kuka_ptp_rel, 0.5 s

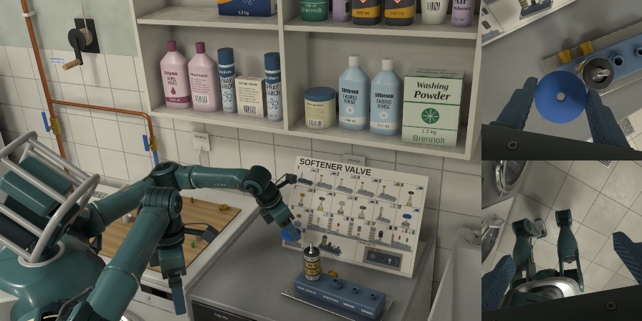R joints 152 43 -110 111 -41 98 -116, 311 -165 345, 0 0 -100, 0 -100 0, 110. L joints 98 27 -86 70 -105 84 52, 647 180 194, 42 7 -91, 17 -99 0, 54. Torso joints 365. Base. Camera 322 -1096 1092, 14 88 -45, 98 -20 -9

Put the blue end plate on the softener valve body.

L: PTP_REL {A1 -0.70, A2 -10.98, A3 0.82, A4 -17.64, A5 1.49, A6 -3.70, A7 -13.00}
L: GRIP(47.3)
